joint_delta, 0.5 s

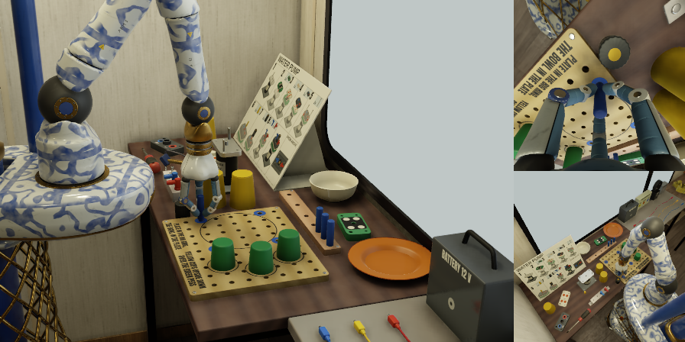R joints -17 31 2 141 -10 9 -11, 329 96 44, 0 0 -100, 76 65 0, 9, tips 0 -12 145, 11 7 145, -11 6 146. Torso joints 539. Base. Camera 520 -1471 799, -3 92 -38, 100 4 0

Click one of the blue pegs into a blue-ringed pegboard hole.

R492531491494497475503513t500525483i469481473m531482473 B500500500
